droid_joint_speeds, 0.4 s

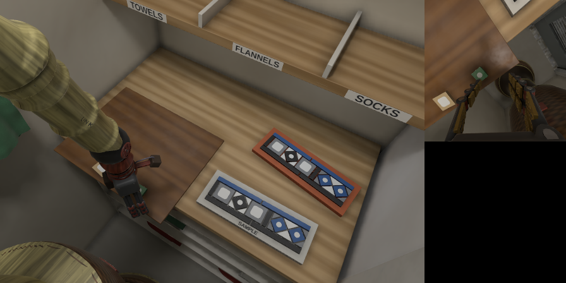R joints -7 0 49 116 -3 14 -134, 374 42 64, 0 -1 -100, -59 -81 1, 69. Torso joints 263. Base. Camera 193 -290 845, 49 27 -83, 52 -85 3

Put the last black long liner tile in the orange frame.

[-0.73, 0.05, 0.00, -0.04, -0.06, 0.01, 0.06, 0.47, 0.000, 0.000, 0.000, 0.000]
